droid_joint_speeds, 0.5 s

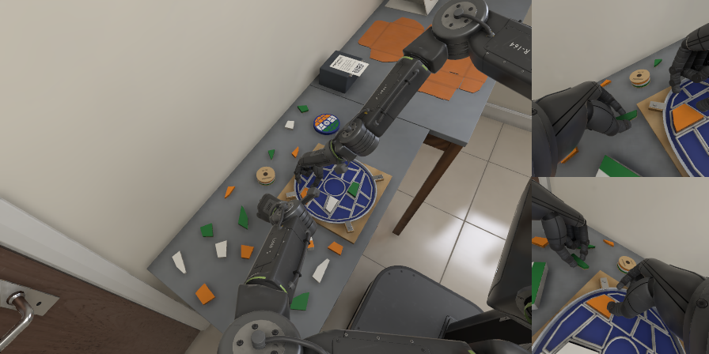R joints 94 31 -126 107 31 -37 114, 521 -33 55, -3 34 -94, 99 12 1, 16, tips 13 19 104, 13 58 105, 5 37 62, -8 34 55, -18 33 50. L joints 90 36 -121 105 32 -41 111, 541 70 49, 1 -34 -94, -100 0 -1, 3, tips 12 -28 105, 13 -51 105, 5 -37 61, -8 -34 54, -18 -33 49. Torso joints 677. Base. Camera 301 350 757, 39 -40 -83, -81 -58 -9

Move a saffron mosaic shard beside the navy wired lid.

[0.07, 0.16, -0.03, -0.31, 0.49, 0.34, -0.61, 0.83, 0.000, 0.000, 0.000, 0.000, -0.001, 0.000, 0.000, 0.000, 0.000, 0.000, 0.000, 0.000, 0.000, 0.000, 0.000, -0.08, -0.58, 0.17, 0.17, -0.02, -0.70, 0.47, 1.00, 0.000, 0.000, 0.000, 0.000, 0.000, 0.000, 0.000, 0.000, 0.000, 0.000, 0.000, 0.000, 0.000, 0.000, 0.000, -0.008, 0.000, 0.000, 0.000]
